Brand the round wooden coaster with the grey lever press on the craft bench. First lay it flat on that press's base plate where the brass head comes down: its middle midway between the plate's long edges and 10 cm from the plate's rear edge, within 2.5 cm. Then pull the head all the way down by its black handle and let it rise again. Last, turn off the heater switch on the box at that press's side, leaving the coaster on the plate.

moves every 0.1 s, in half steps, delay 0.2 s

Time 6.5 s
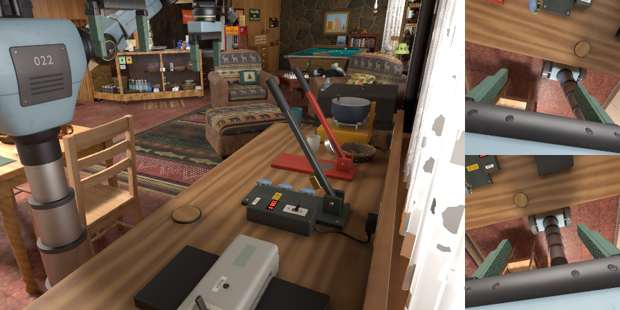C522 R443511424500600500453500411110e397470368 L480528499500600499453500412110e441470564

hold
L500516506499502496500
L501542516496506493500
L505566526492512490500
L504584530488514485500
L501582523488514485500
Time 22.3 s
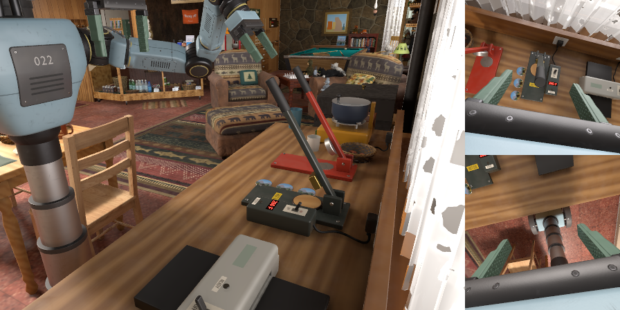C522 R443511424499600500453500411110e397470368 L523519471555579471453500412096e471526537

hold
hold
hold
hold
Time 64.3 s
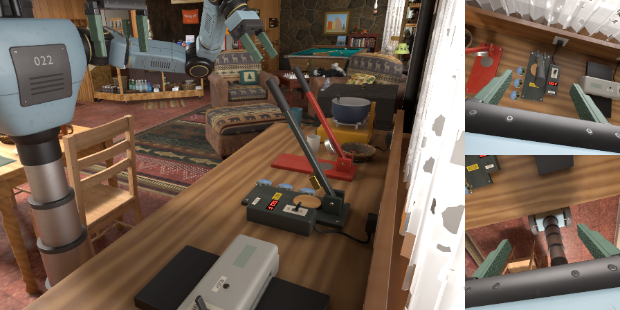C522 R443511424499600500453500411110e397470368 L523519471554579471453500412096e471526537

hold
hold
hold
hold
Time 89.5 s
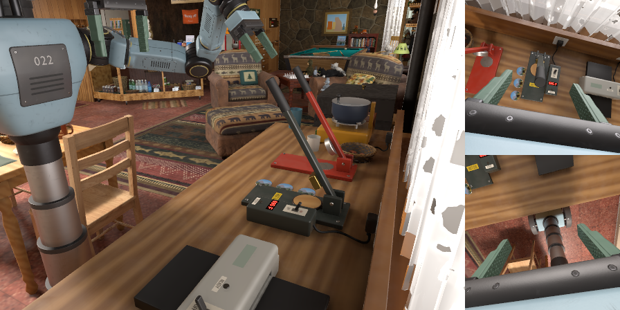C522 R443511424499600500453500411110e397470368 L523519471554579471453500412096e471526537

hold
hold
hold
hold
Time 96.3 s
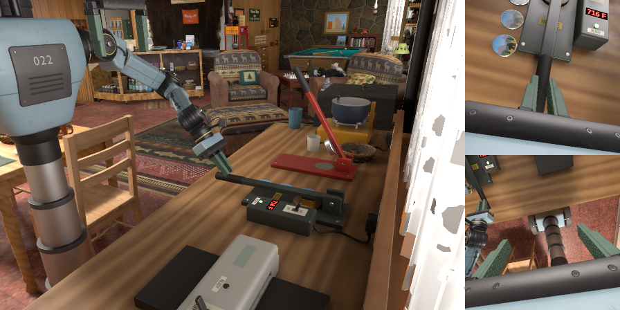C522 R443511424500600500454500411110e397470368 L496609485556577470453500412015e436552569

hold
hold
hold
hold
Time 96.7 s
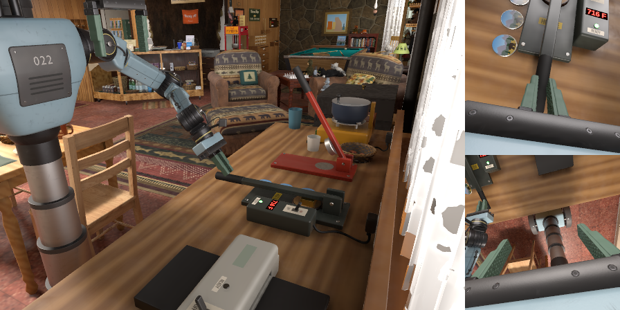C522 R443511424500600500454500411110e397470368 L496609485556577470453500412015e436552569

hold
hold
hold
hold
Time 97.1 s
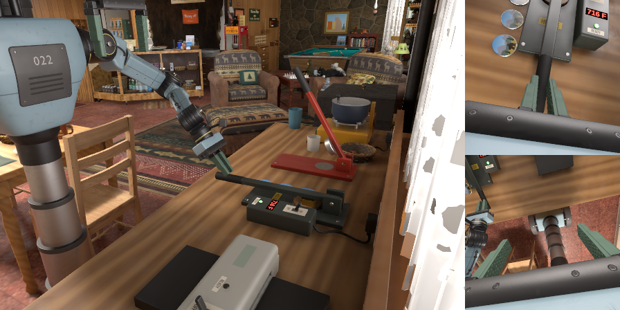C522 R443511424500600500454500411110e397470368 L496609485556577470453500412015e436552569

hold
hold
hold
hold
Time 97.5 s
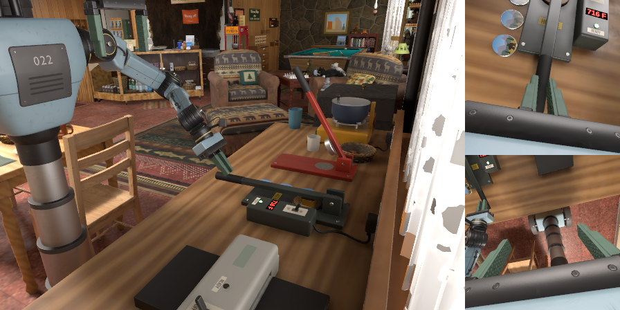C522 R443511424500600500454500411110e397470368 L496609485556577470453500412015e436552569

hold
hold
hold
hold
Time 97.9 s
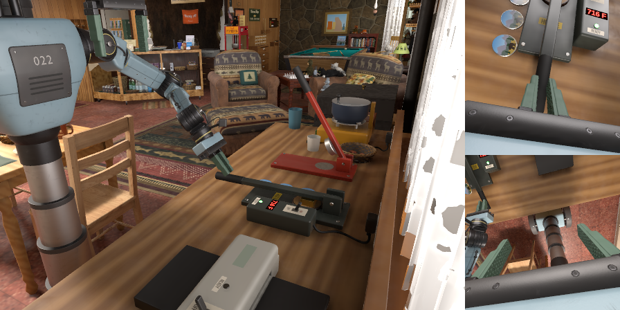C522 R443511424500600500454500411110e397470368 L496609485556577470453500412015e436552569

hold
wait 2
L498498505
L499474504
L503448503
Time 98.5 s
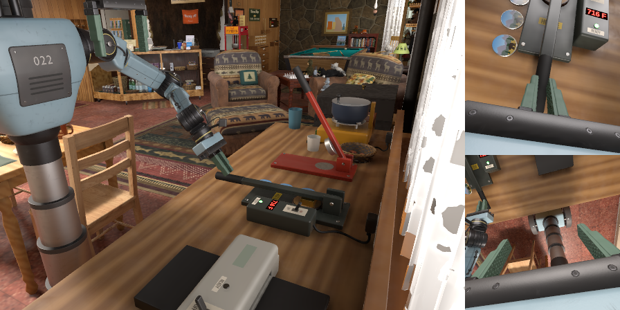C522 R443511424500600500454500411110e397470368 L496608485556577470453500412016e437552569

L506430500
L514418497
L521412493
L528410488
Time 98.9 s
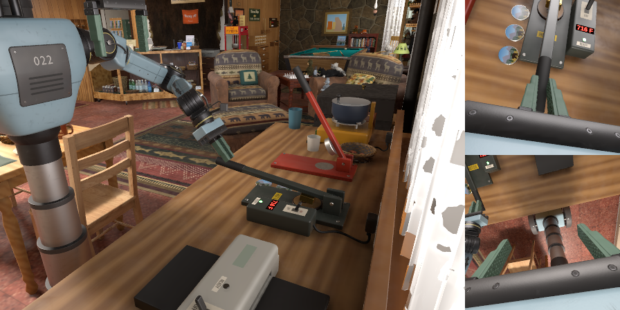C522 R443511424500600500453500411110e397470368 L498591484555578470453500412016e441545570

L533412486
L540414482e540492467
L545416478e544496457
L552418474e549500445
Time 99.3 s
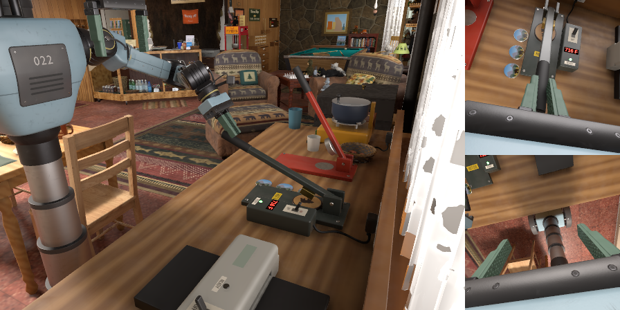C522 R443511424500600500454500411110e397470368 L504570480555578470453500412015e448542565

L556422472
L561426468
L565432467
L566438465
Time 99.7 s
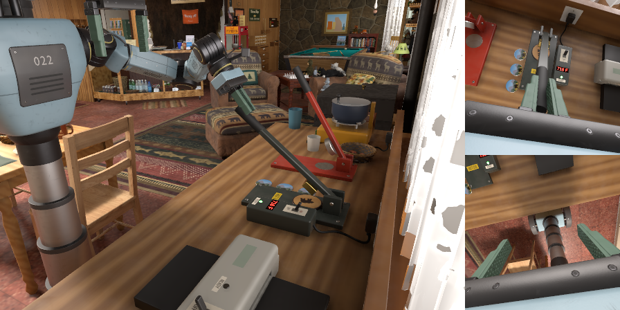C522 R443511424500600500454500411110e397470368 L516552474555578471453500412015e459541552

L564446465
L557458468
L548466473501500502500
L535476479
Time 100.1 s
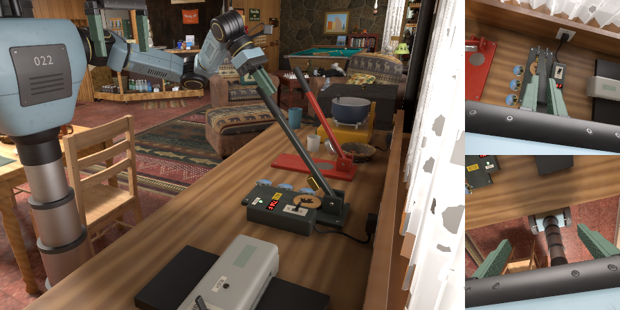C522 R443511424500600500454500411110e397470368 L531538467555578471453500412015e468536538

L525484485
L512490492
hold
L502498499
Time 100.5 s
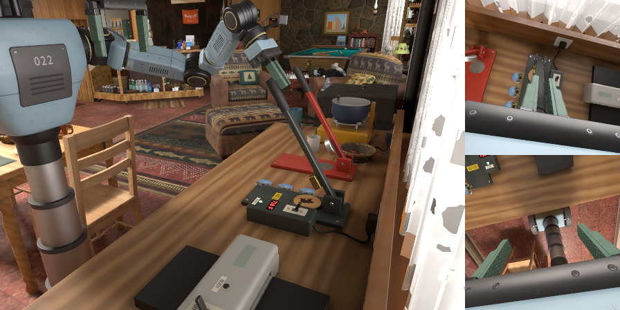C522 R443511424500600500454500411110e397470368 L536536464554579471453500412014e471533531

hold
L499498496500500500486
L488496483
L474492467
L463488449
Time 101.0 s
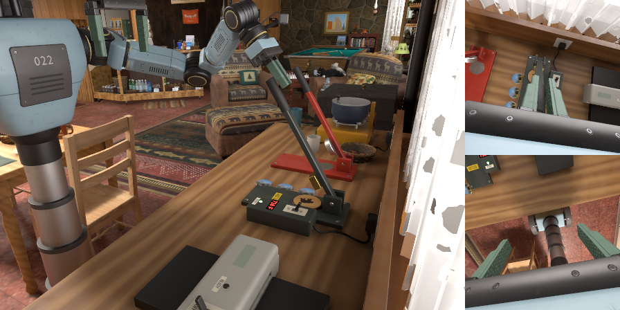C522 R443511424499600500453500411110e397470368 L536535463554579471453500412000e471533530

L455486437
L449490427499498498500
L450500422499498496500
L463530430497494492500
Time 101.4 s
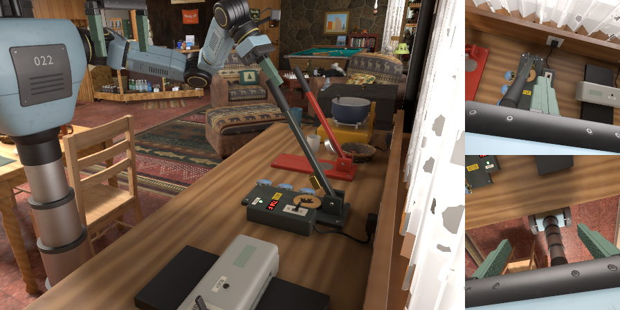C522 R443511424499600500454500411110e397470368 L527533452555579471454500411000e472533521

L482564443497490491500
L504586463494490487500e485544493
L519594481494490487500
L526596489494490487500
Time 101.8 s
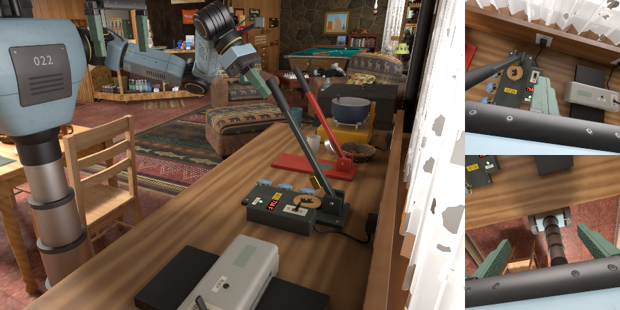C522 R443511424499600500454500411110e397470368 L521542437561575473459501409000e471540514

L530596490495490487500
L536592488496492489500
L542590488497494492500
L550588487498494494500
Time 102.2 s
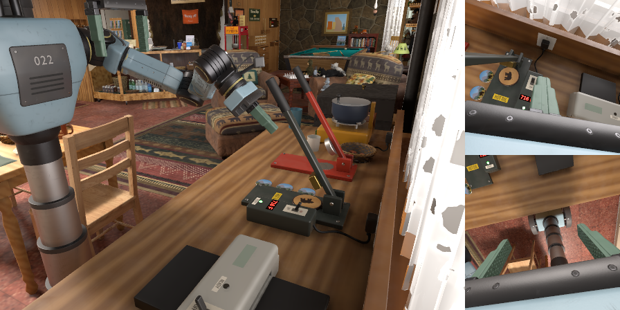C522 R443511424500600500454500411110e397470368 L527563434569568475466500406000e466550515

L554584486498496494500
L559580486
L563576487e498498458
L559574488
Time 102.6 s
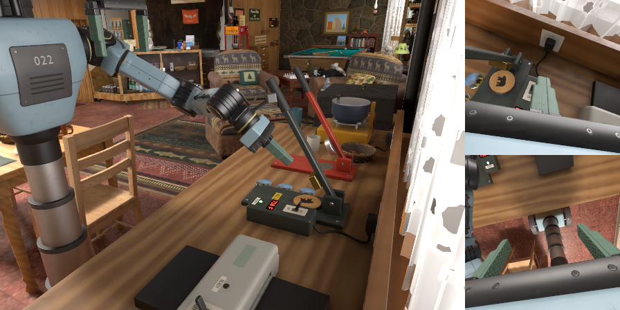C522 R443511424500600500454500411110e397470368 L540584431573564477470500405000e463555508

L553570488
L535566492
L520556495
L510544499
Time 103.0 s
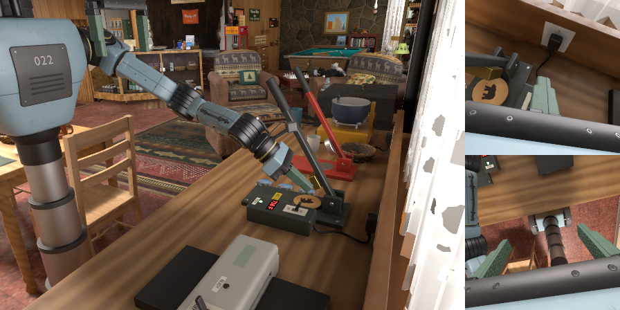C522 R443511424500600500454500411110e397470368 L551600428573564477470500405000e462554497

L504530499
L502516499
hold
hold
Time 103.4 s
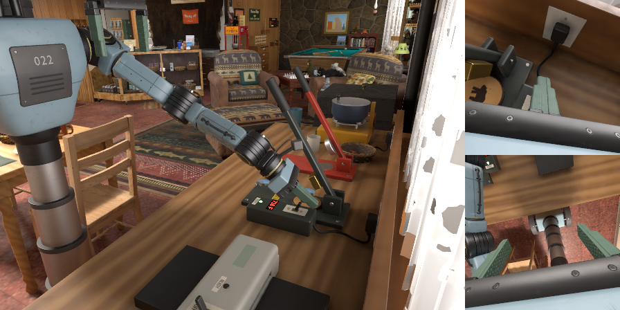C522 R443511424500600500454500411110e397470368 L552607428573564477470500405000e460555492

hold
L489500504
L478500510
L474502515
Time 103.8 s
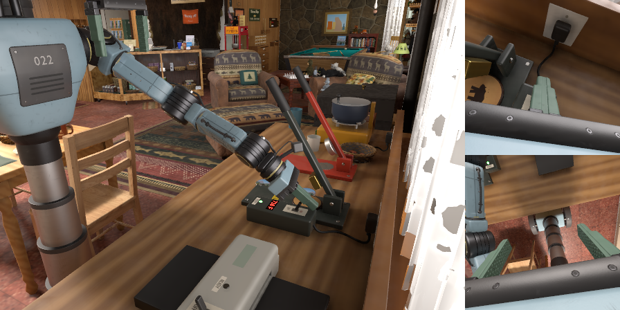C522 R443511424499600500454500411110e397470368 L550607428573564477470500405000e460555493

L474500515
L477500512
L479504512
L476500510
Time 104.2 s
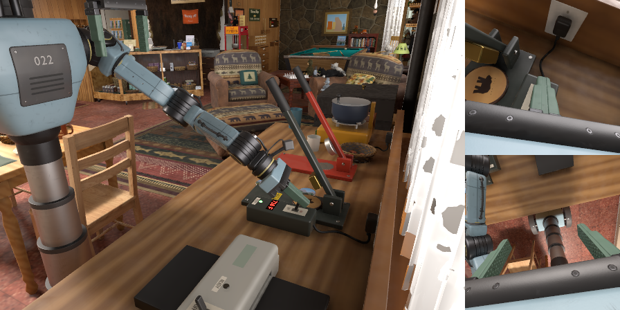C522 R443511424499600500453500411110e397470368 L546606431574563476470500405000e459559501

L475494508
L475478508e503500533
L470472510
L477480508
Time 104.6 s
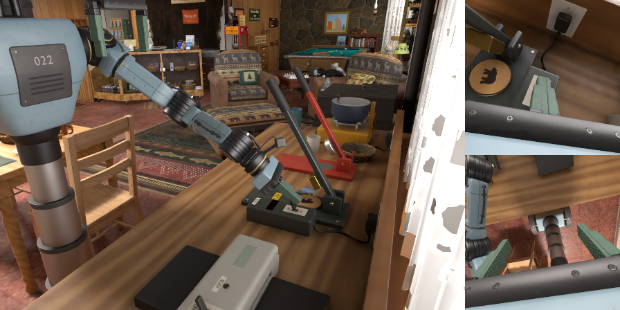C522 R443511424499600500454500411110e397470368 L541604433573564477470500405000e459561507

hold
hold
hold
hold
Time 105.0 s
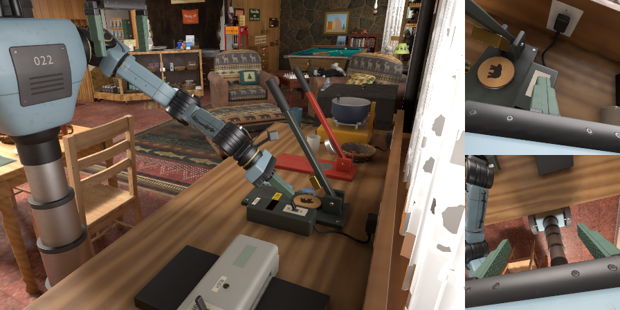C522 R443511424499600500454500411110e397470368 L538602434573564477470500405000e459561510

hold
L482490502500500500540
L464480506500500500540
L446470510500500500540
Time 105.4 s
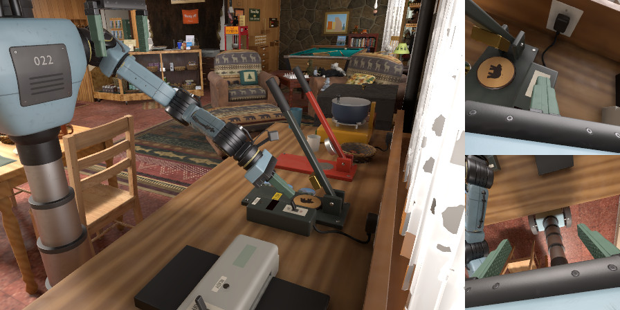C522 R443511424499600500454500411110e397470368 L535600434573564477470500405013e459561511

L434464512500500500540
L428460512500500500540
L428458512500500500531
L430460511e496500527
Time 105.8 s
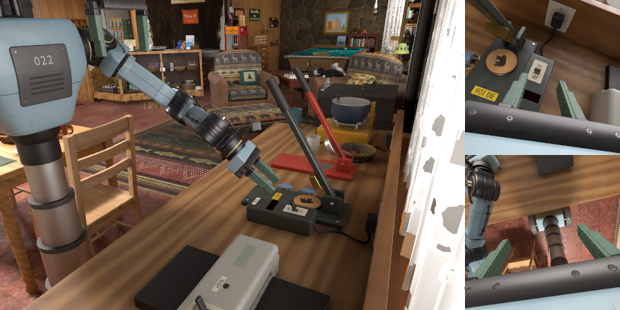C522 R443511424499600500454500411110e397470368 L523593436573564476469500405063e456564519

L438464511
L450472509
L466482505
L482490502
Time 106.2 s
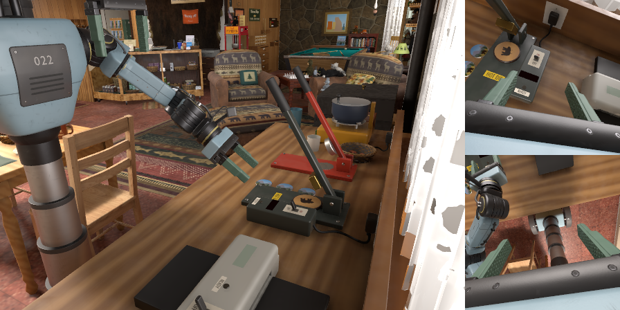C522 R443511424499600500454500411110e397470368 L509585439573564476469500405080e455564524

hold
hold
hold
hold
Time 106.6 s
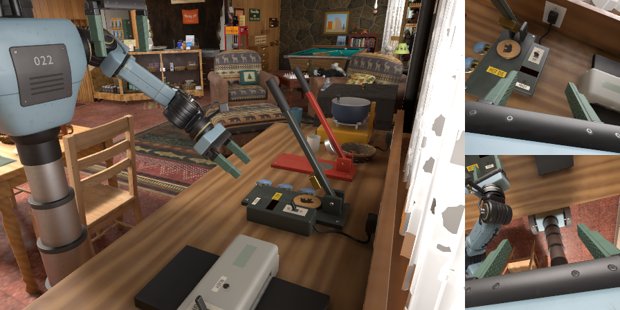C522 R443511424499600500454500411110e397470368 L507584439573564477469500405080e455564524

hold
hold
hold
hold
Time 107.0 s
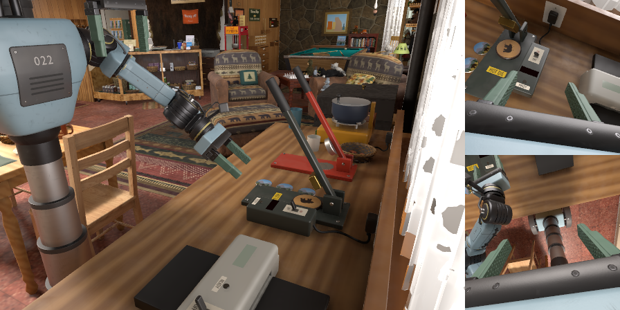C522 R443511424500600500454500411110e397470368 L507584439573564477469500405080e455564524

hold
hold
hold
hold
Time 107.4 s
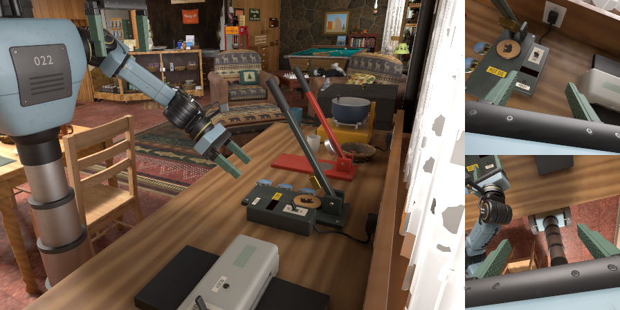C522 R443511424500600500454500411110e397470368 L507584439573564477469500405080e455564524

done
